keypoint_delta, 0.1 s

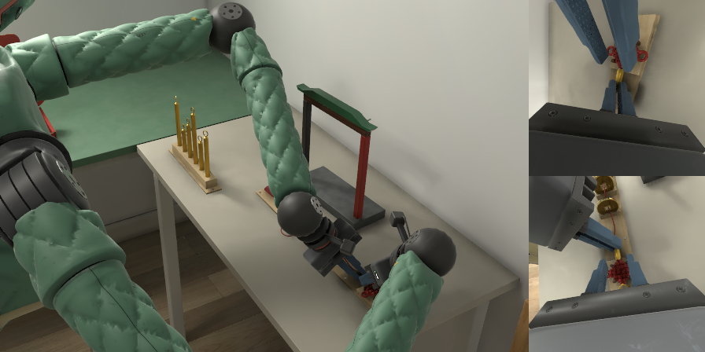R 224 886 982, -32 77 56, 87 1 49, 34. L 197 911 1022, 61 79 8, -70 59 -40, 6. Camera 938, 0 55 84, 100 0 0

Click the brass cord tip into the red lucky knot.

R500500500 L499500500491509495512491507
